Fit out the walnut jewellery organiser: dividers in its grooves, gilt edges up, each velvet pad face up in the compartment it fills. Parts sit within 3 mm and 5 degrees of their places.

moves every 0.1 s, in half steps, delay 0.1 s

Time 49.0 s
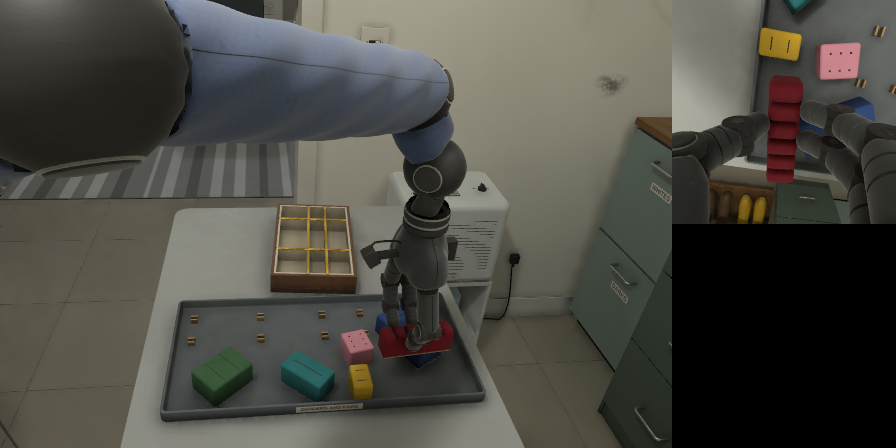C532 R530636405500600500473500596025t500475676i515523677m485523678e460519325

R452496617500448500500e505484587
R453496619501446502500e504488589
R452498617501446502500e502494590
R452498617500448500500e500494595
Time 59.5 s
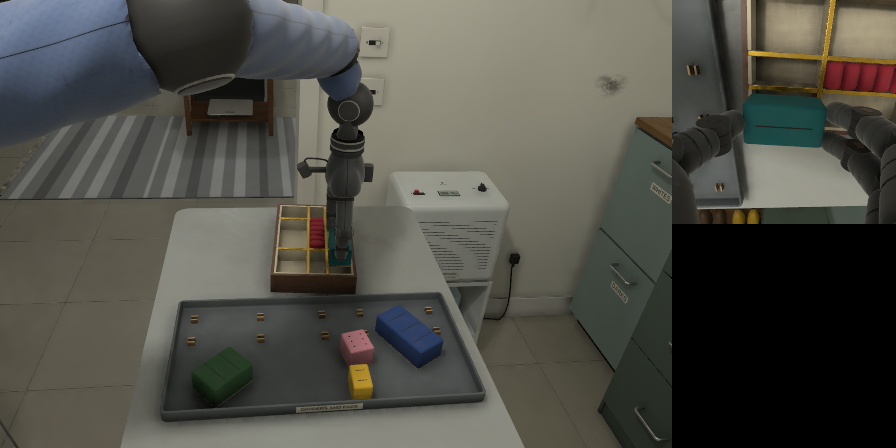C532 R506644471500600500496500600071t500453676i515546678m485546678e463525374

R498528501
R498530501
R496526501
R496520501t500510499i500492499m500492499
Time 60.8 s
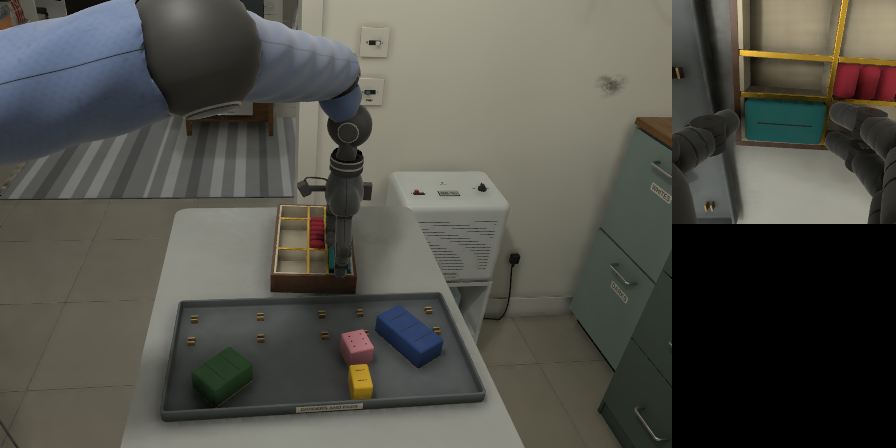C532 R506653471499600500496500600082t500447677i515552678m485551678e464531375

hold
Ri500502501
R498498501
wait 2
R498486501i500499500e496492508
R499468498t500495500i500504500m500505500
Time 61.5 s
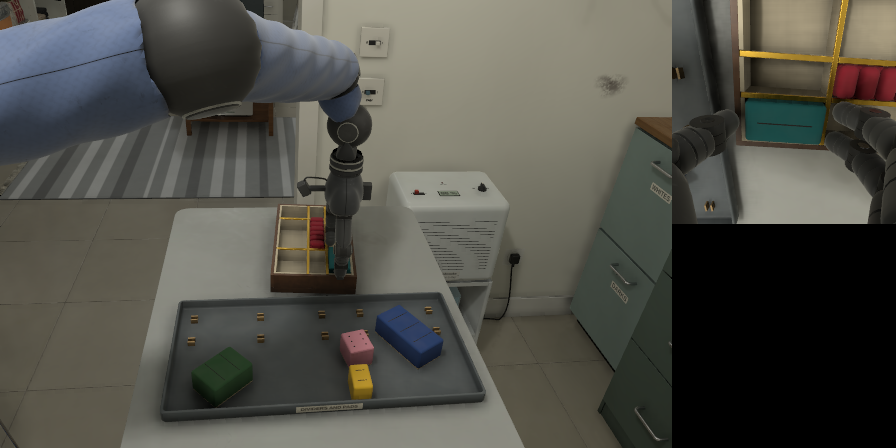C532 R506652471499600500496500600083t500447677i515554678m485551678e464531375

R504442488499494498500t500487500i500512500m500513500
R515430470500488500500t500481500i500517500m500519500
R535444440500476500500
R554472413500464500500e498476450
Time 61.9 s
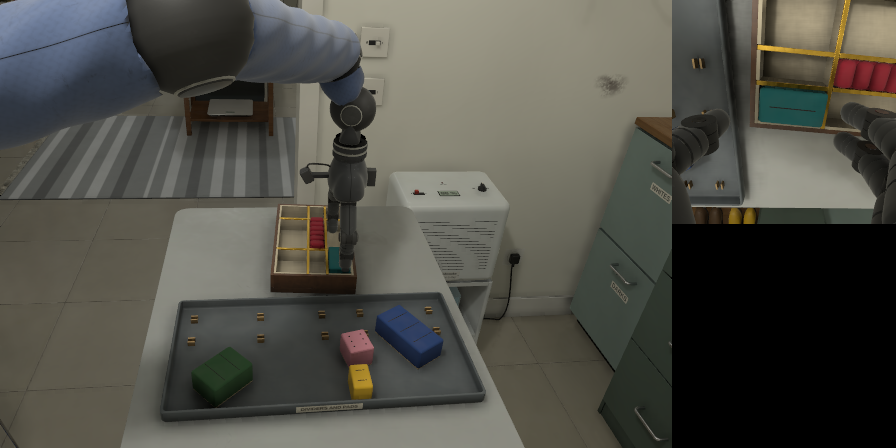C532 R508642467500600500492500600107t500435677i515565679m485563678e463524372

R564490399500458500500e499480446
R565496397500458500500e500486449
R561496398499458498500
R560498400499458498500
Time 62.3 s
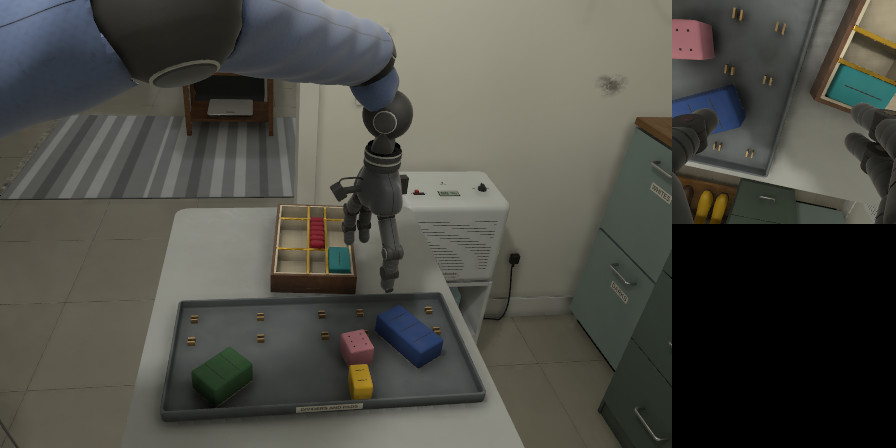C532 R521639447499600500463499593121t500427677i515571678m485571678e462519359

R553512411499466498500e512528458
R543526427497476499500e514540466
R529532453498486501500
R514524479
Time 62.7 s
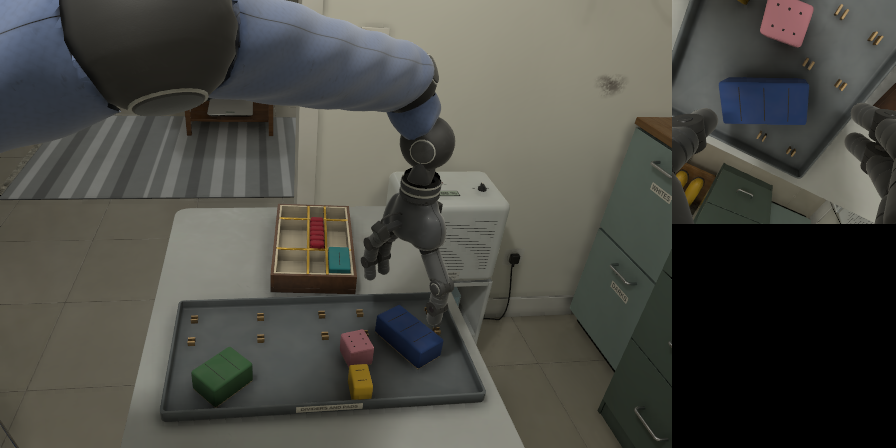C532 R533642428500600500441500581121t500427677i515571678m485571678e463521348

R502512493
R497502499499500498500
hold
hold
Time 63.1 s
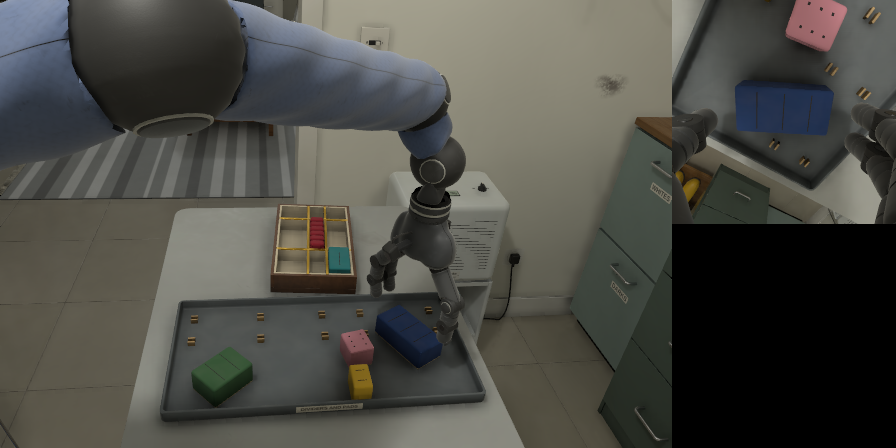C532 R536646424500600500439500579121t500427677i515571678m485571678e464524347

R499508503
R499518503
R498528501
R498532501
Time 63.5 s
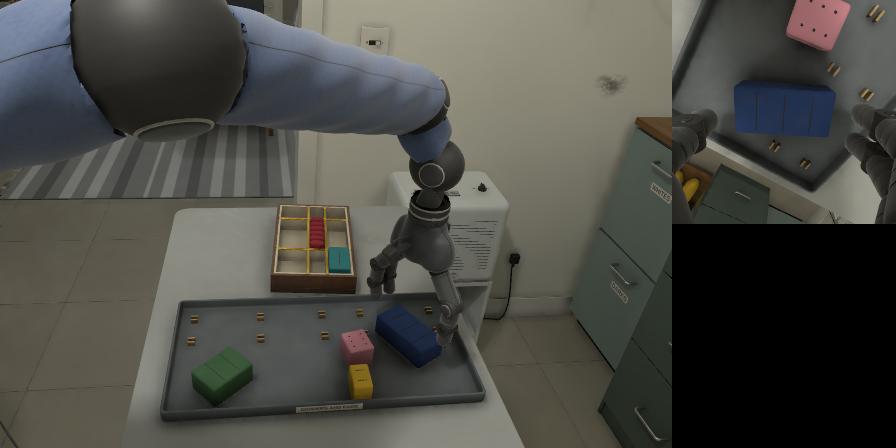C532 R536648425500600500439500579121t500427677i515571678m485571678e465525347

R498528501
R498520501t500506500i500497500m500495500e509532501
R496512501t500507500i500496500
R496506501m500495500
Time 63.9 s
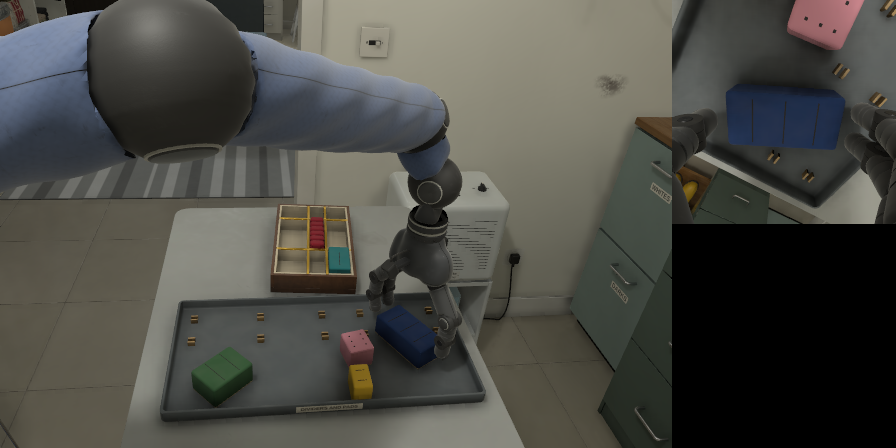C532 R536655424500600500439500579116t500430677i515570678m485569678e466531347

Rt500502500i500496500m500494500
Ri500496500m500494500
Rt500501500i500496500m500494500
Rt500497500i500496500m500501500
Ri500496500m500501500
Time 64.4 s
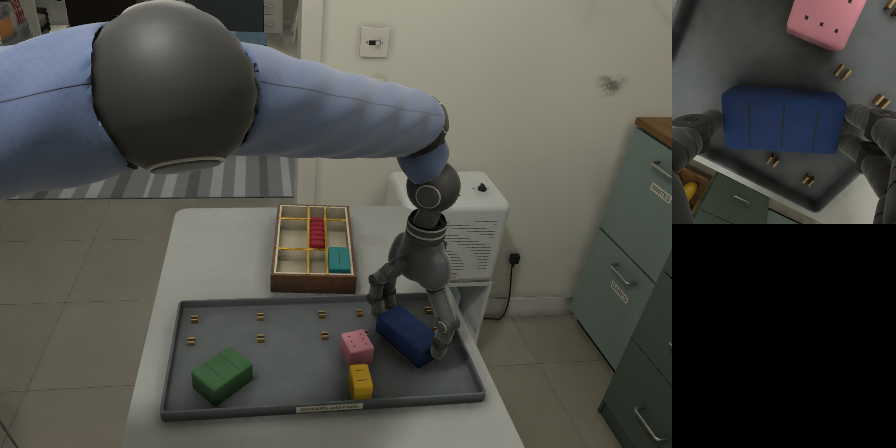C532 R536656425500600500439500579108t500433677i515564678m485563678e466531347

Ri500496500
Ri500496500
Rt500505500i500499500m500497500
Rt500510500i500496500m500494500
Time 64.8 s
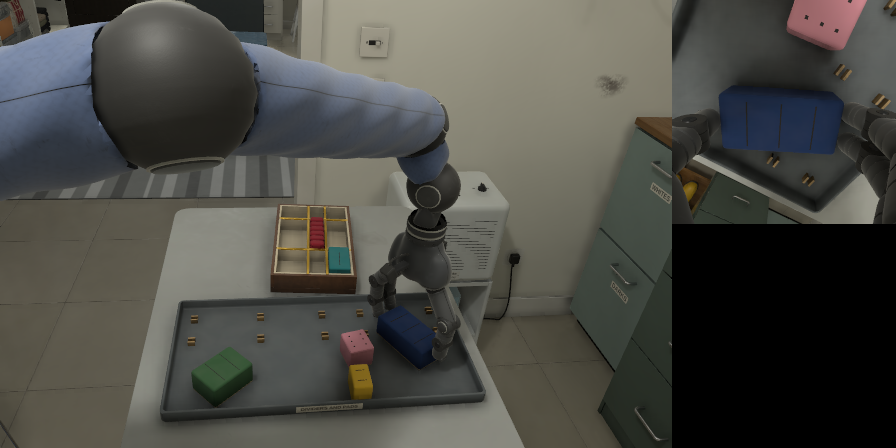C532 R536656425500600500439500579110t500430677i515561678m485564678e466531347

Rt500515501i500492501m500490501
Rt500514501i500489500m500490501
R498484501t500514501i500487500m500489501
R496470501m500489500
R496444501i500488500
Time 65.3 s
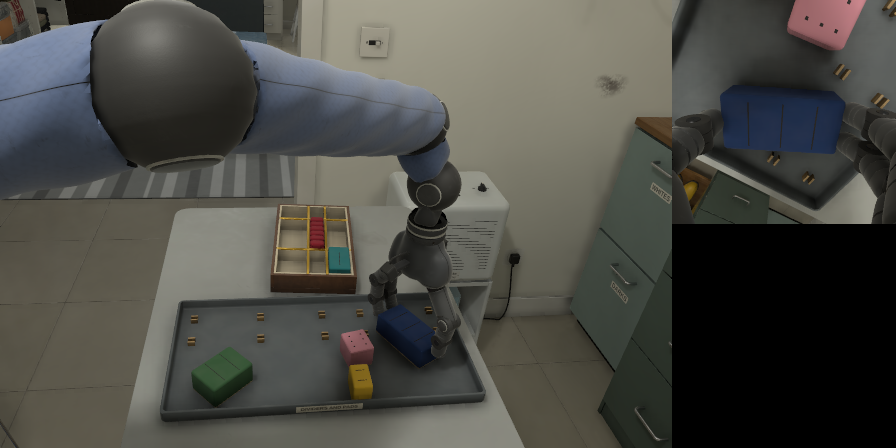C532 R536653425500600500439500579105t500433677i515561678m485561678e466529346

R495426504i500489500
R485418518500504500500
R472424537500508500500e488464523
R453450562498516501500e493478536
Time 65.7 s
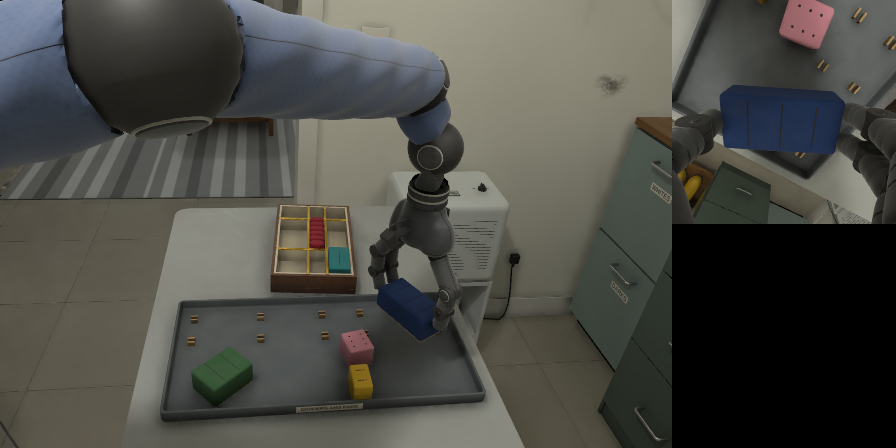C532 R534639427500600501441500580105t500433677i515561678m485561678e464523346

R438476581498522501500e500498546
R431496590498522501500e504512549
R429500593500522500500e502512552
R429498593501524502500e502512556
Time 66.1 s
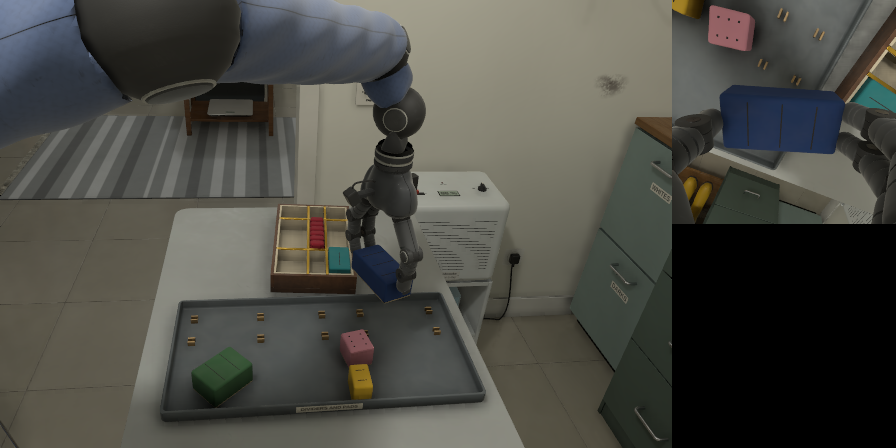C532 R520635446500600499455501589105t500433677i515561678m485561678e463520356

R429496593501524502500e500510559
R429496593500524500500e490492566
R427498593500524500500e487490570
R427496593501522502500e491504568
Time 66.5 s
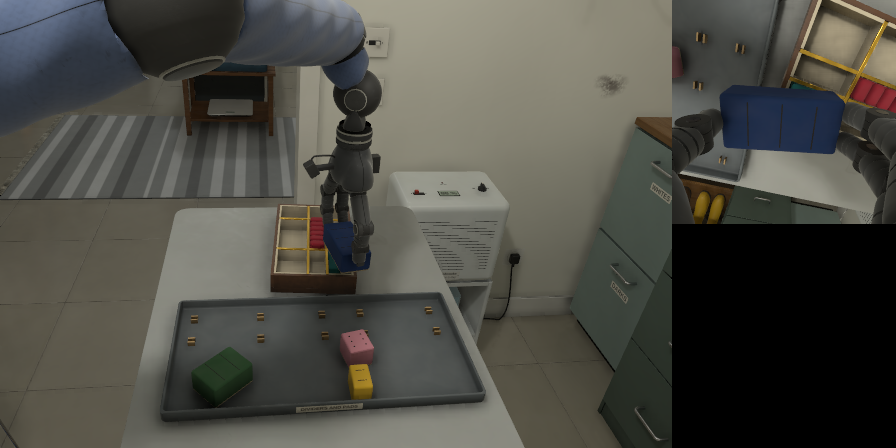C532 R504635466500600499473501596105t500433677i515561678m485561678e461518370

R429496593503522501500e495514567
R431498592502524499500e491514570
R432500589500522500500e481498576
R440510579501518502500e481500571
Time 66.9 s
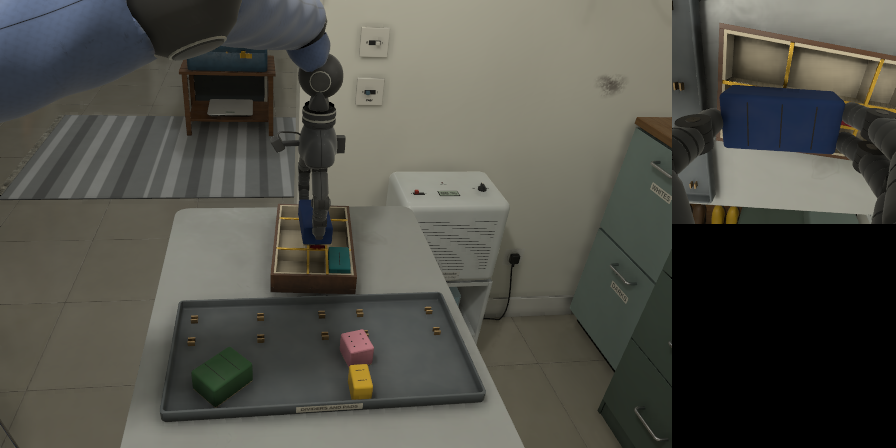C532 R492635483500600500488500599105t500433677i515561678m485561678e459519381

R450520565503514501500e491516556
R467526540502508499500
R483524518
R494512506
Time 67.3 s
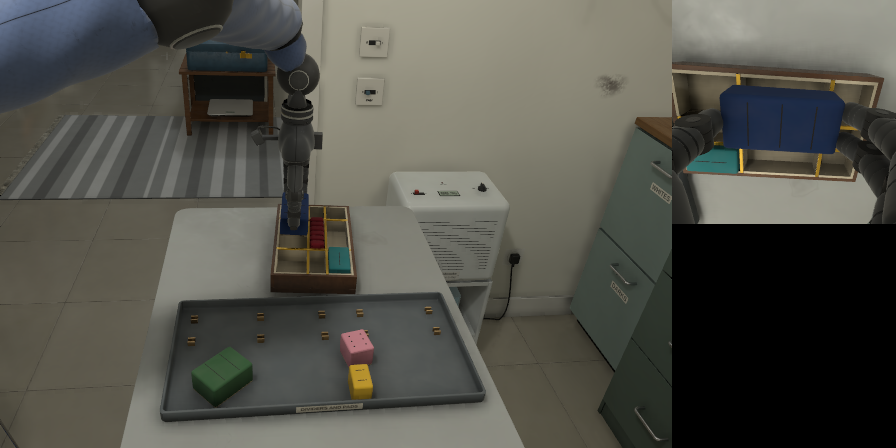C532 R483640495499600500496500600105t500433677i515561678m485561678e456520393

hold
hold
hold
R498506501
R498514501
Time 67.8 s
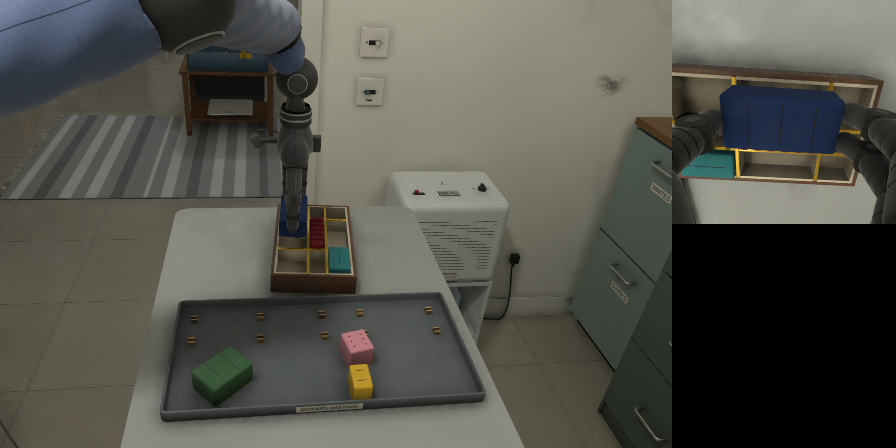C532 R482641495499600500496500600105t500433677i515561678m485561678e457522393

R497522499
R498526501
R498530501
R496532501
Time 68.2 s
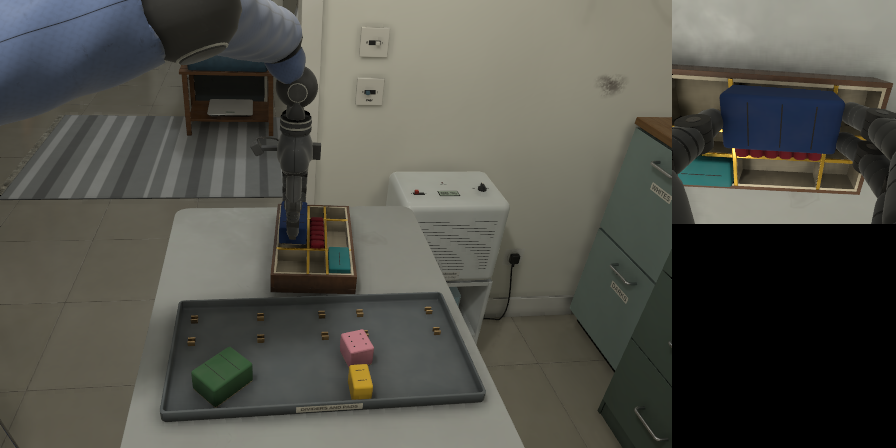C532 R482646495499600500496500600105t500433677i515561678m485561678e458525393

R496526501
R496520501t500511500i500492500m500493500
Rt500504500i500497500m500498500
Rt500499500i500501500m500501500
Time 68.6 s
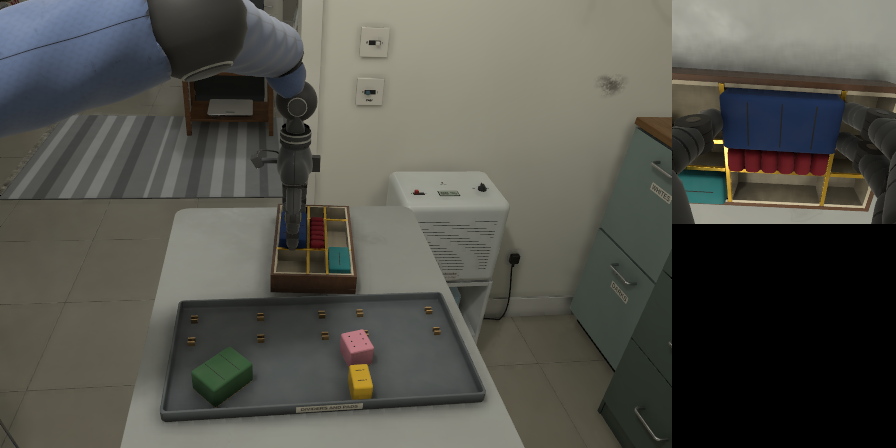C532 R482652495499600500496500600105t500433677i515561678m485561678e459529394

R498496501t500498500i500502500m500502500
R498498501498500501500t500497500i500503500m500503500
Rt500496500i500504500m500504500
Rt500497500i500506500m500506500
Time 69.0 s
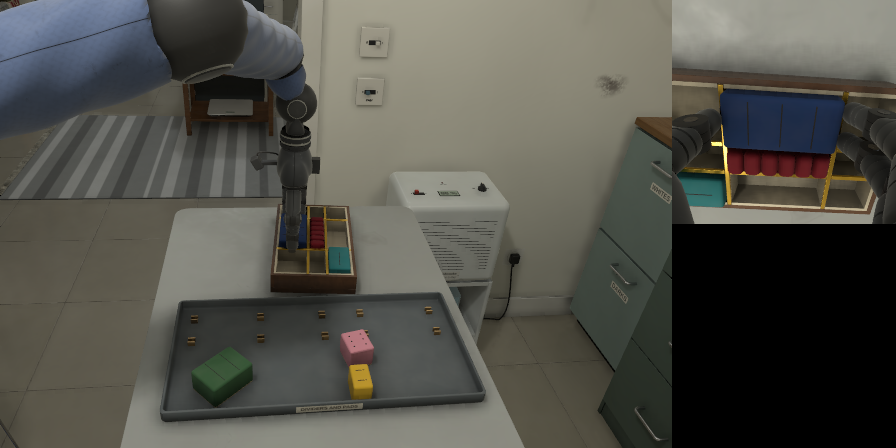C532 R482653495499600500496500600110t500431677i515563678m485563678e459529394

Rt500499500
Rt500501500
hold
Rt500501500
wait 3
R496484501e495490504
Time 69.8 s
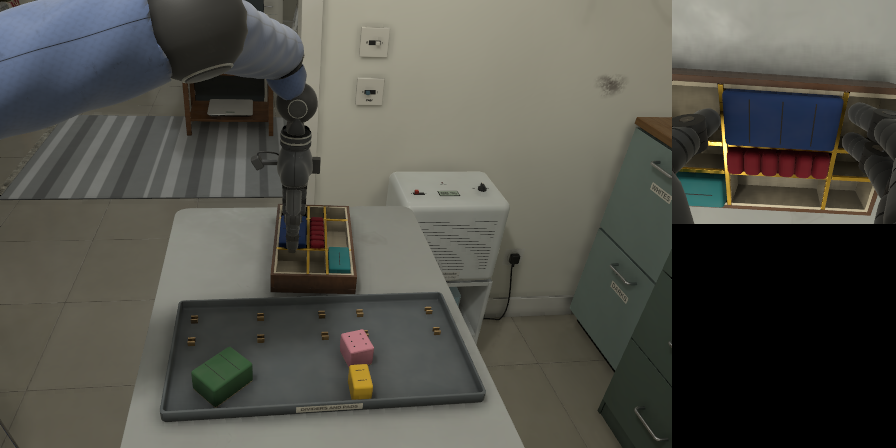C532 R482653495499600499496500600116t500429677i515568678m485568678e459529395

R497468499t500504500i500496500m500496500
R494446489500496500500t500512500i500488500m500488500
R491432473500492500500i500488500m500488500
R485444440500486500500t500508500i500488500m500488500
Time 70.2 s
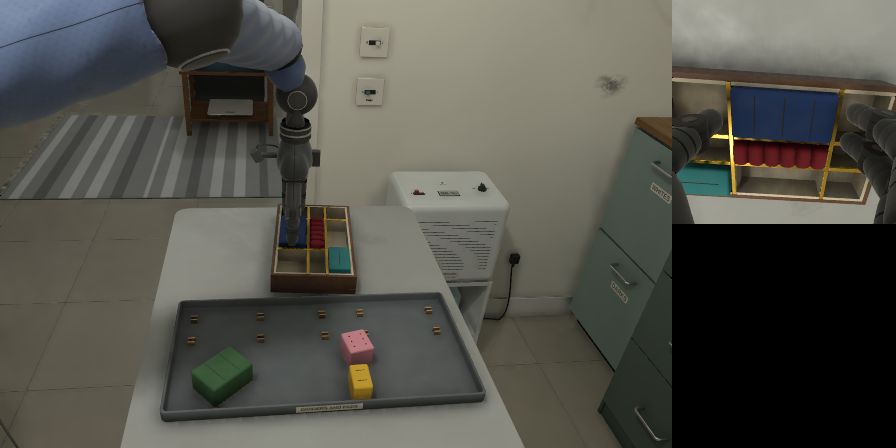C532 R482647494499600499495500600107t500434677i515564678m485564678e458525393

R478468408500478500500t500505500i500488500m500488500e509464413
R477488390500474500500t500504500i500488500m500488500e509468400
R474494389500472500500t500506500i500495500m500495500
R472500389498470501500t500508500i500496500m500496500
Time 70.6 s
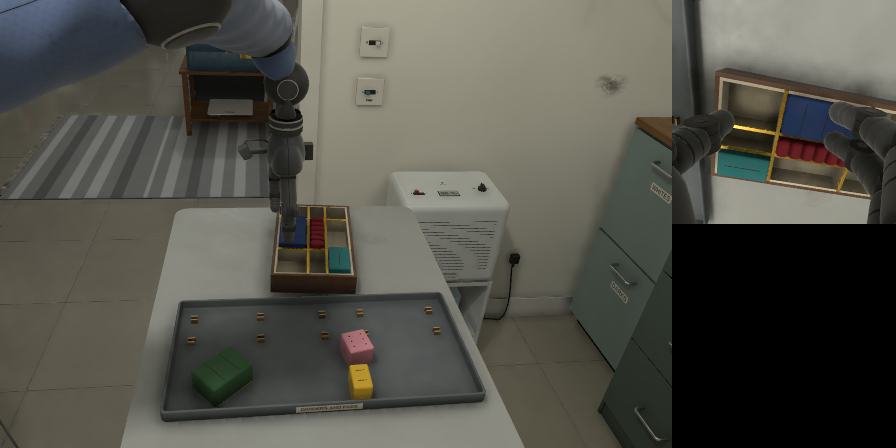C532 R478639477500600500480500598083t500443677i515549678m485549678e459515375

R474498389498470501500t500499500i500499500m500499500
R473500387498472501500t500502500i500495500m500495500e497484402
R473498387499472503500t500503500i500499500m500499500e492484399
R473496387499472503500t500505500e490488398
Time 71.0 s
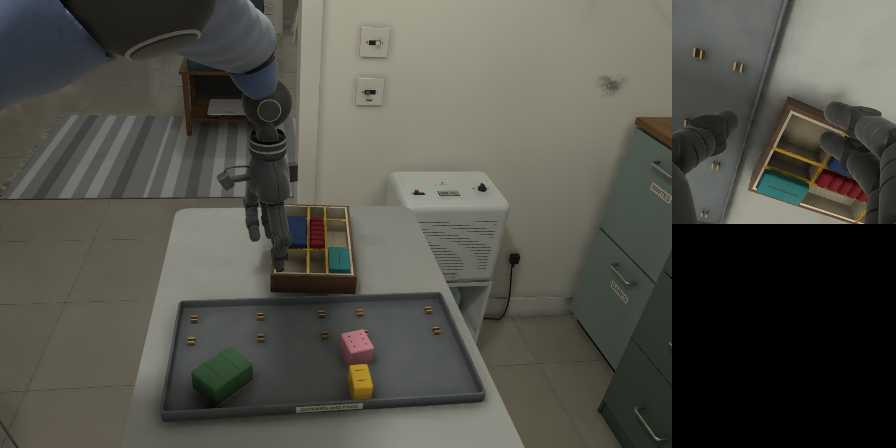C532 R473639452501600500460500591076t500447677i515545678m485545678e459511351

R473498387498472501500t500505500e487494397
R474498389498472501500i500497500m500497500e482492399
R472500389498472501500t500507499i500494499m500494499
R474498389498472501500t500501500i500501500m500501500
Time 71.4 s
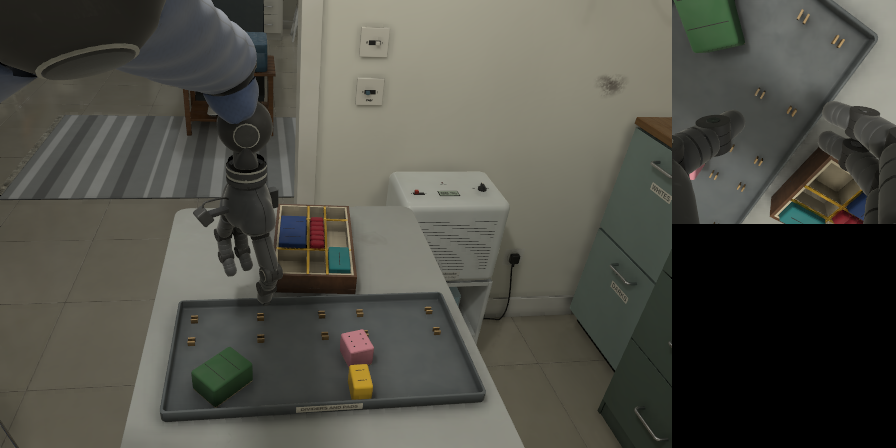C532 R467639424500600501439500579067t500453677i515543678m485543678e454508322

R475502390498472501500i500503500m500503500e473504397
R478516406498478501500e477512411
R480530427498486501500m500501500e487524435
R487532454498492501500e496526461
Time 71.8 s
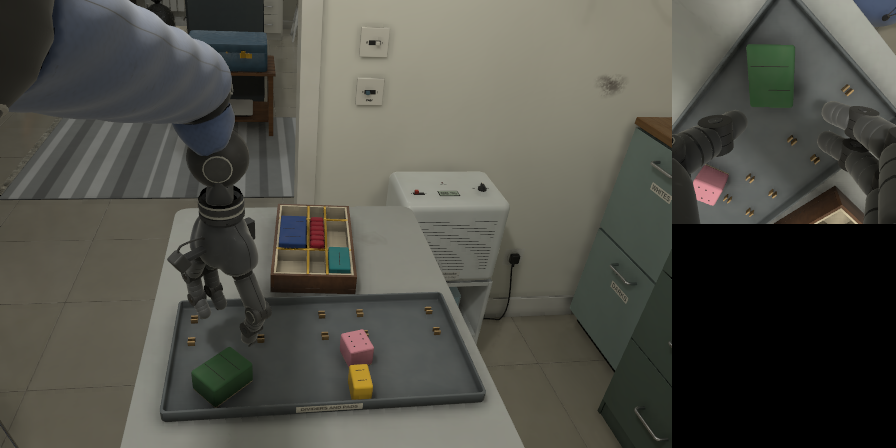C532 R463640404501600501426500568067t500454677i515544678m485544678e450509306

R495524478e501518483
R496514493
hold
hold
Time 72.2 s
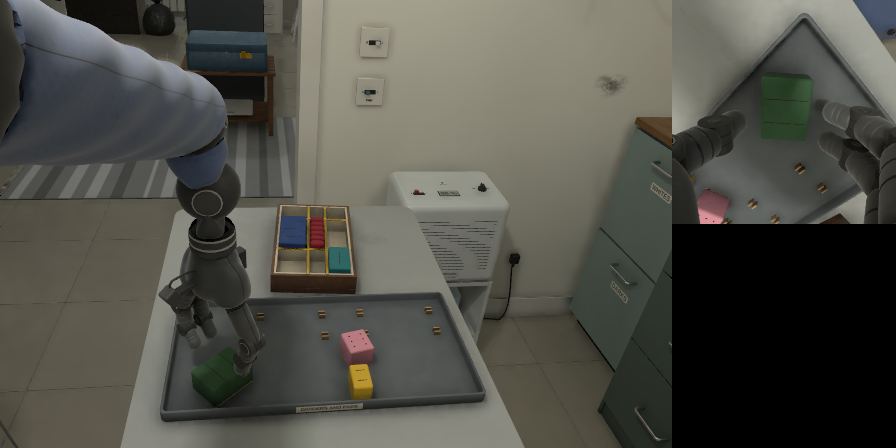C532 R462646398500600500424500565068t500454677i515544678m485544678e449512301

hold
R497506503
R497516503
R497526503e516540497
